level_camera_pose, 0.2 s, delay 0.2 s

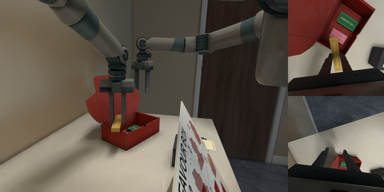R -9 209 1049, 0 100 0, 79 0 -62, 61. L -102 267 699, 0 100 0, 100 0 1, 31. Base. Camera 393, 0 23 97, 100 -2 0
R498552512500600500579500438061 L474567425500600500600500501031 B500500500

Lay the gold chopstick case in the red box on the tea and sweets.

L488569446500600500586500449029
